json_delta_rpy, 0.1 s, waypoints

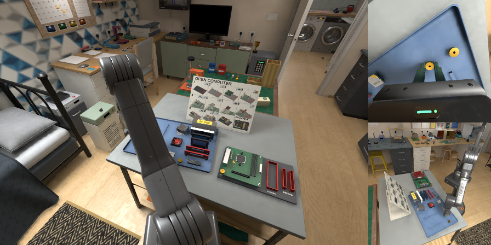R 581 201 25, 0 0 -100, 69 72 0, 22. Base. Camera -83 -1 744, 76 -2 -65, -3 -100 0

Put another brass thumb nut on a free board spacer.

{"arm": {"position": {"x": -1.1, "y": -3.5, "z": 39.9}, "rotation": {"roll": 0.0, "pitch": -0.3, "yaw": -0.8}, "grip": 0.00}, "base": {"forward": 0.2, "left": -0.5, "turn_left": 0.0}}
